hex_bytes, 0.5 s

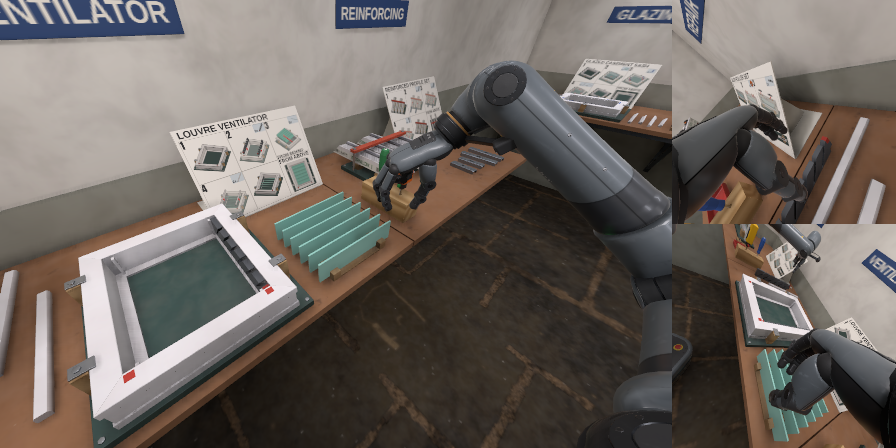R 128 281 411, -3 100 2, -100 -3 2, 34, tips 17 21 124, 26 72 125, 6 73 125, -13 40 67. L -717 326 262, -9 100 -1, 98 9 18, 81, tips 17 3 124, 28 -95 125, 6 -96 125, -13 -40 67. Base. Camera 499, 0 63 77, 100 0 0

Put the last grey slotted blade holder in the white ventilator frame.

800800800800800800A3F8008008008008008008008008008008008006927DD9A07B47D653887180172E8037F58A18048008A2800800800800800800800
